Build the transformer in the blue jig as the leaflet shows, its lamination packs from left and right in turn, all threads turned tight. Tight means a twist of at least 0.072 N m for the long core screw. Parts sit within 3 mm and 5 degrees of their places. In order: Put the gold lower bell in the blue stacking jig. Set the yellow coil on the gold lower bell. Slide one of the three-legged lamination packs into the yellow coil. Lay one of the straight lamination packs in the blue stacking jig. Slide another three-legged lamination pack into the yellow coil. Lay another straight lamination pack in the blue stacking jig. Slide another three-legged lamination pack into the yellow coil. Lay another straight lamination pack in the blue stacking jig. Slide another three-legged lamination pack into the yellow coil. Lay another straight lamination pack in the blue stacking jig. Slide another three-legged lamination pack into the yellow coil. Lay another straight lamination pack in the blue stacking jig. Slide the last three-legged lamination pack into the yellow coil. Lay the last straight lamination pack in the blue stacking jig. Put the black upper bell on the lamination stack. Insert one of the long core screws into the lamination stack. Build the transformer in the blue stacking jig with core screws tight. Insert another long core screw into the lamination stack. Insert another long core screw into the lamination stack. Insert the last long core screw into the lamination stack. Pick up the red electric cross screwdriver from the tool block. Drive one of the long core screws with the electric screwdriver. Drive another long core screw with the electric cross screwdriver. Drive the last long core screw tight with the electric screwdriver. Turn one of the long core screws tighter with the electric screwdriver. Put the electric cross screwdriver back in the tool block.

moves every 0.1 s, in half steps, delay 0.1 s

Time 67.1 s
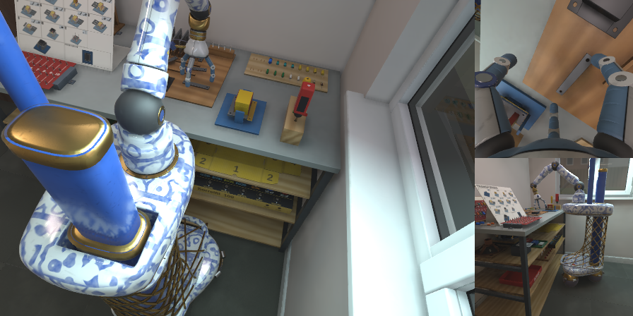C551 R471674486493596471524530593126t500429647i561536647m439536647e461566441

R496520501
R496530501500502500500
R497530499
R500526500
R500518500
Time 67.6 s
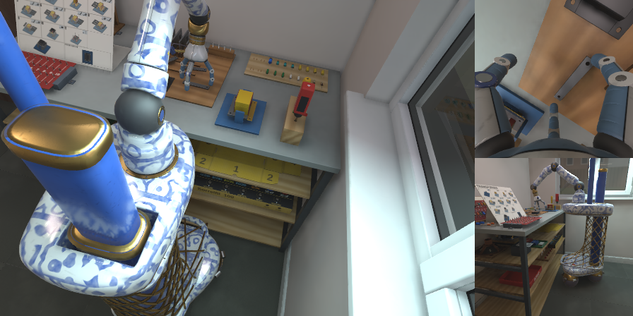C551 R470680487493595471524530592126t500429647i561536647m439536647e461570443

R500508500
hold
R500500500
hold
Ri493496500m507496500
Ri487492502m514492502
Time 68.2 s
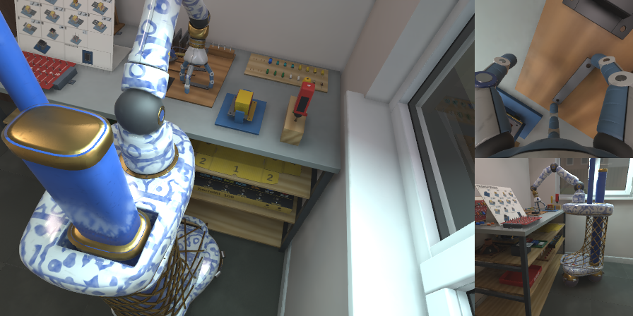C551 R470682487493596471524530592125t500429647i561535647m439535647e461570444

Ri487492501m514492501
Ri484491501m514492501
Ri482493501m517493501
Ri483495501m517495501
Ri484497501
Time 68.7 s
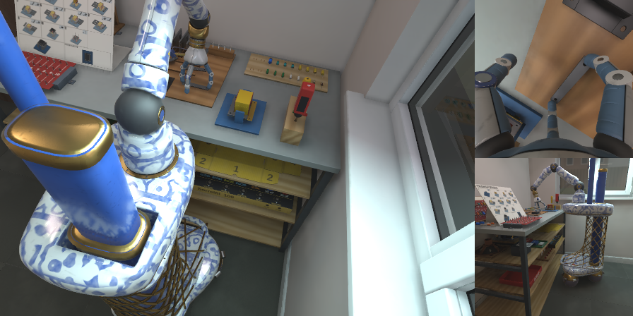C551 R470682487493595471524530592115t500429647i556527648m443528647e461570444

hold
Ri483498501m517497501
hold
hold
R500484500
R500464500
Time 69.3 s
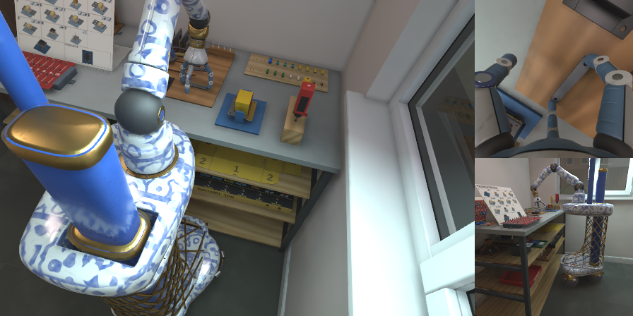C551 R470681487493595471524530592115t500429647i556528648m444527648e461570443

R500436500
R502418499
R507420496502506499500
R516436492502512499500
R534462482502526499500
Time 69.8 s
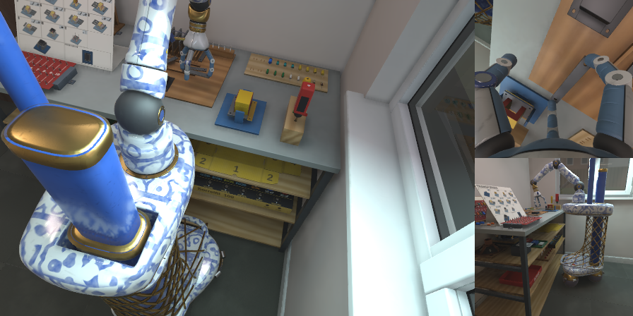C551 R471664486492596473528528592115t500429647i556528648m444527648e461561436

R552480473502540499500
R569488464505554497500
R581490456505564497500
R588490452505570497500
R588492452505570497500
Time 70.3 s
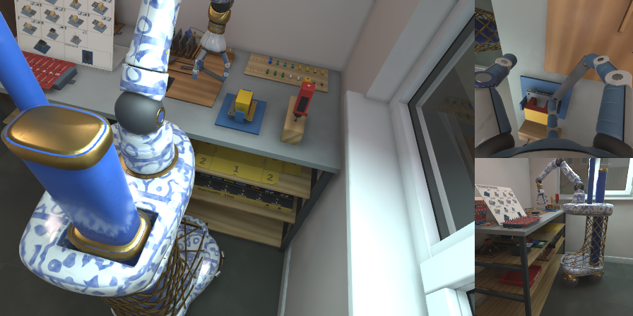C551 R489660476483597483569524568115t500429647i556528648m444527648e467555427

R585490451503570498500
R586490453500568500500
R588492452498568504500
R586492453499568506500
R582490453500566507500
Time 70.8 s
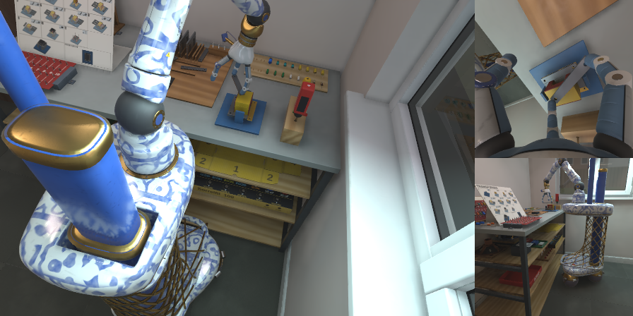C551 R511658464475597496596525514115t500429647i556528648m444527648e476553421

R573492459499558506500
R556504468498544504500
R541520478499532503500
R523546487500518500500
R508568494500508500500
